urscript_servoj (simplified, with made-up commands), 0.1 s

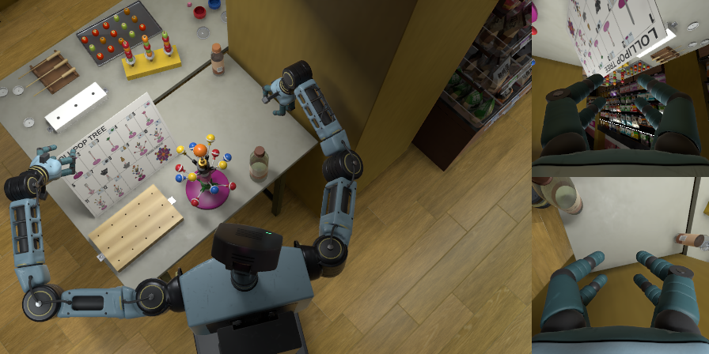R joints 80 30 -54 56 73 -96 -2, 641 -236 271, 17 22 -96, 90 36 24, 40, tips 18 -28 131, 19 28 131, -19 27 131, -19 -28 131. L joints 99 85 -85 89 -70 59 63, 566 440 349, 66 -34 -67, 46 89 1, 44, tips 19 30 131, 19 -30 131, -19 -29 131, -19 29 131. Torso joints 637. Base. Camera -233 55 1897, 36 -11 -93, -24 -97 3
right: servoj([1.3989, 0.5273, -0.9419, 0.9828, 1.2776, -1.6779, -0.0329])
right: rq_move(163)
right: set_thumb([0.018, -0.028, 0.131])
right: set_index([0.019, 0.028, 0.131])
right: set_middle([-0.019, 0.027, 0.131])
right: set_ring([-0.019, -0.028, 0.131])
left: servoj([1.7245, 1.4874, -1.4912, 1.5582, -1.2192, 1.0358, 1.1028])
left: rq_move(155)
left: set_thumb([0.019, 0.030, 0.131])
left: set_index([0.019, -0.030, 0.131])
left: set_middle([-0.019, -0.029, 0.131])
left: set_ring([-0.019, 0.029, 0.131])
set_torso([0.637])
set_base([0.000, 0.000, 0.0000])

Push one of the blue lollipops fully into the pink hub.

halt
